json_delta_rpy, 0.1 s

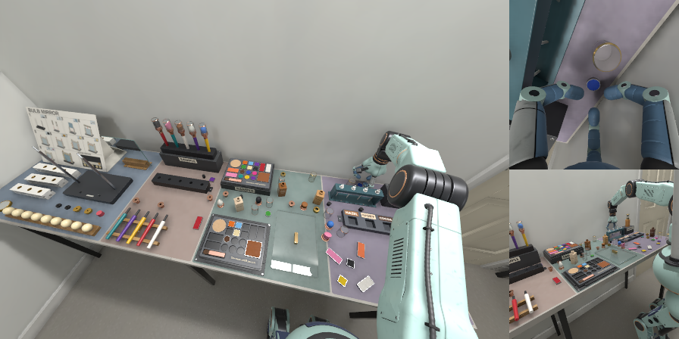R 654 -211 44, 4 -2 -100, 100 -1 4, 33, tips 0 -25 133, 21 12 133, -21 12 132. Base. Camera 49 224 713, 65 12 -75, 18 -98 0

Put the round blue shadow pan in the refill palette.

{"arm": {"position": {"x": -0.6, "y": -0.3, "z": -6.7}, "grip": 0.17}}
